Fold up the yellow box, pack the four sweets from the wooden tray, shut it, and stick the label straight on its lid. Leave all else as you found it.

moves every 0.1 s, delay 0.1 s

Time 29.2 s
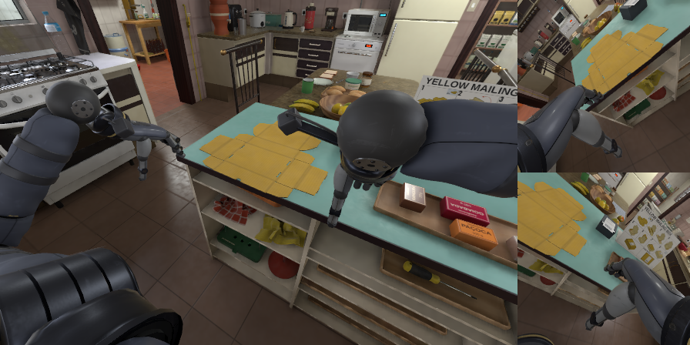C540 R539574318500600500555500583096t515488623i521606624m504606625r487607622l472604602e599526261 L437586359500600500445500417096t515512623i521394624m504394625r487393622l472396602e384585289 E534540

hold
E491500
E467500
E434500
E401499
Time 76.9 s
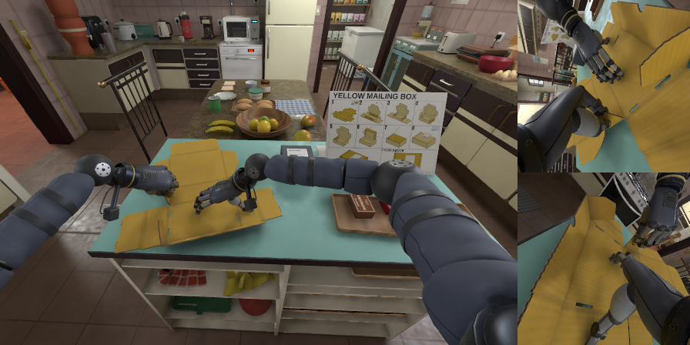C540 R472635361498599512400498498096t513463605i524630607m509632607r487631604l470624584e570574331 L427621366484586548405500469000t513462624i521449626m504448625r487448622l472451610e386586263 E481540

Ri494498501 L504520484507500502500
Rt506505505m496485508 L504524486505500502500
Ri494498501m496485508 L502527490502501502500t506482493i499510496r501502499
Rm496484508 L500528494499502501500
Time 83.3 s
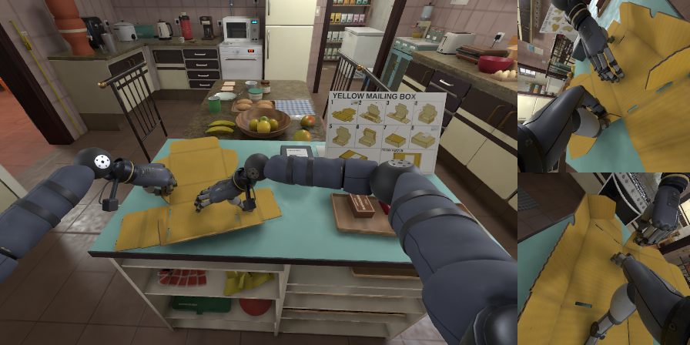C540 R472636362498599513400498500096t515463604i521631607m502634608r487631604l470624584e569574331 L425620368486593534407500463000t515460624i521448625m505446625r488445622l472449609e390582271 E481540

Rm501489506
Rm501488506
Ri500499501m502488506 Lt504472487i498514494
Rm502487507
Rm502486507
hold
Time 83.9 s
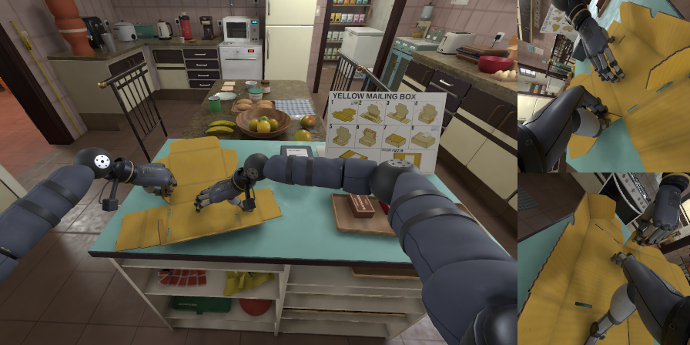C540 R472636362499599513400499500096t515463604i521631606m503634607r487631604l470624584e569574331 L425620368486593534407500463000t515460624i521448625m505446625r488445622l472449609e390582271 E481540

Ri499498502m503485508 L499504500502500500500
Rm503484508 L501505493506500502500
L503507487508499503500
Rt504507505i499498502m503483508 L504509485508499503500
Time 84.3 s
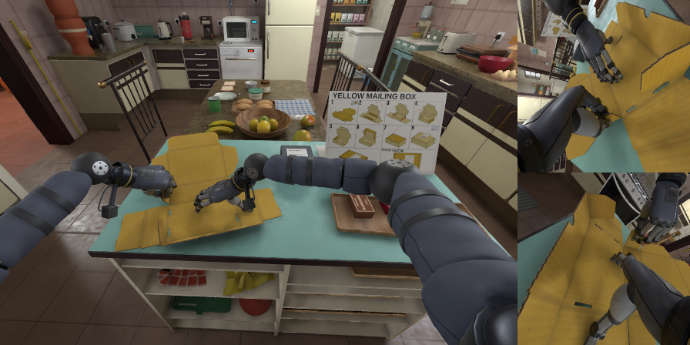C540 R472636362498599512400498500096t515462604i521631606m503634607r487631604l470624584e569574331 L425620365484589542407500463000t514460624i521448625m504446625r488445621l472449609e386584265 E481540

Rm503482508 L504513484507500503500
Ri498497502 L504516485507500503500
Ri498497503m502481509 L504520486506500503500t506472486i499514493r500503499
L503523488505500502500
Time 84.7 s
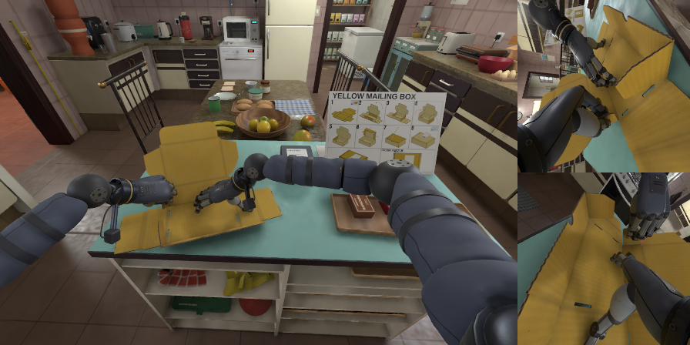C540 R472636362498599512400498499096t515462604i522631607m504633607r487631604l470624584e569574331 L427622359479581555407500464000t513460624i520448625m504447624r488446621l472449609e381588256 E481540

R505528502m502481509 L502525491502500501500
Ri497497502 L500525494499501500500i501515493m500506498r500501500
Rm501481508 L500526496
Ri497496502 L499526499496501500500
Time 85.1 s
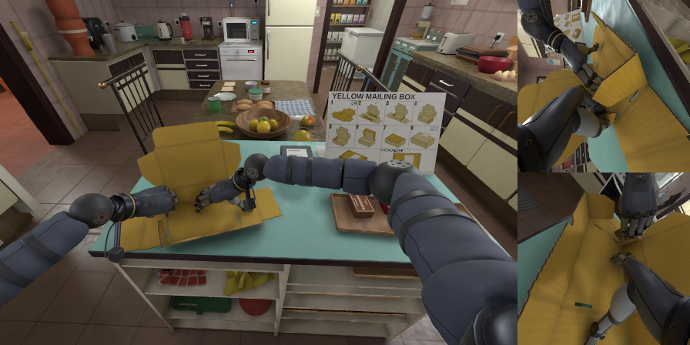C540 R472636362498599513400498499096t514463605i522630607m504632607r487631604l470624584e568574332 L429626356478576561406501465000t512460623i518448625m504447623r488446620l472449609e379591252 E481540

Rm501481509 L498524501t506472486
L496521502495500499500
Rm502481509
hold
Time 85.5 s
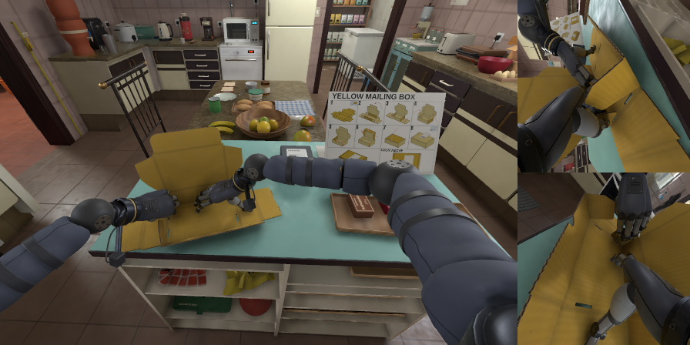C540 R471636362498599513400498499096t514463605i521630607m504631607r487631604l470624584e568574332 L429627356479576562406501467000t512459623i518447625m504447623r488446620l471450609e379591252 E481540

hold
R505517503i498497501
R505505503t506507505
R506490502e504487502 L496519503
R506474499i501501500e508478502
